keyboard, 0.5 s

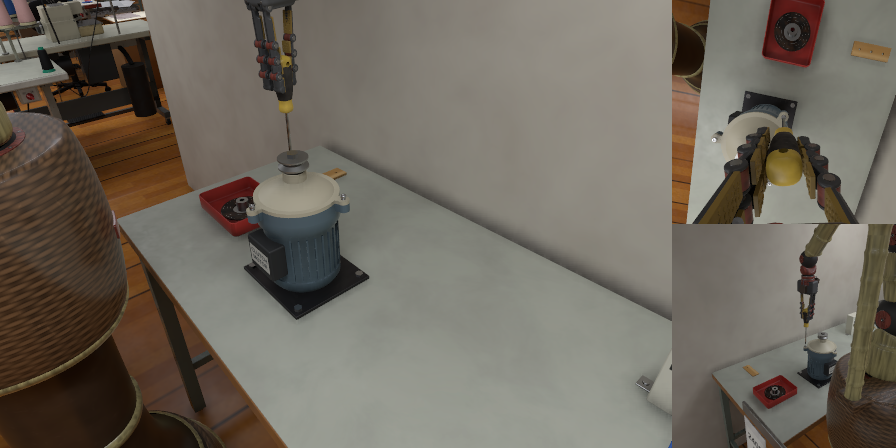R -109 243 853, 0 100 0, 61 0 79, 31. Base. Camera 623, -3 55 83, 100 5 0

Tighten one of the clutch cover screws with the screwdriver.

> d2 f17 e19 x31
